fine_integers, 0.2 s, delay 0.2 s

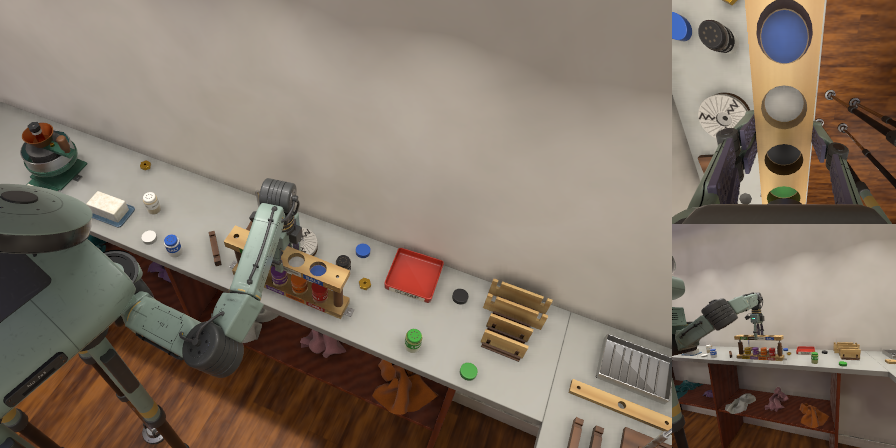R 571 -218 157, 0 1 -100, -97 -25 0, 58. Base. Camera 13 -867 1405, 46 39 -80, 64 -77 -1
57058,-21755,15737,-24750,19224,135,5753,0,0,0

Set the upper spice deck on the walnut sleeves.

57170,-21740,15576,-24834,19116,135,4702,8,-18,0
